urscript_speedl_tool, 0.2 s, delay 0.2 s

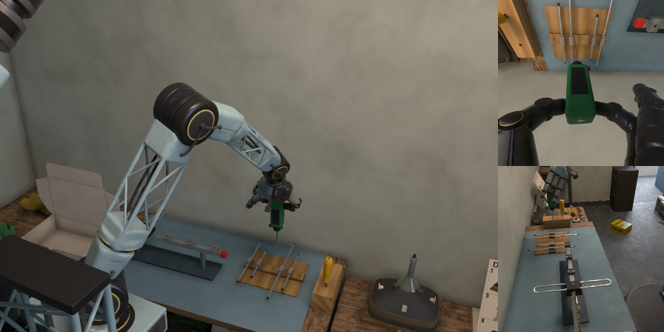R 122 947 1503, 12 86 50, -94 -7 34, 36, tips 0 -33 159, 30 99 175, 0 26 159, -30 95 176. Camera 2048, 1 47 88, 100 -2 0

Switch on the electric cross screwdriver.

speedl(in_tool([0.018, 0.237, -0.033, 0.00, 0.00, 0.00]), a=5)
rq_move(221)
set_thumb([0.000, 0.000, 0.000])
set_index([0.000, 0.000, 0.000])
set_middle([0.000, 0.000, 0.000])
set_ring([0.000, 0.000, 0.000])
